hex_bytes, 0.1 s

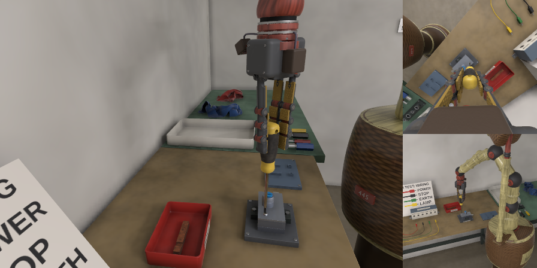R 122 187 439, 0 100 0, -82 0 -58, 31. Camera 412, -2 36 93, 100 4 0

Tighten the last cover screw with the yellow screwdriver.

80B7FA808800800800FE3
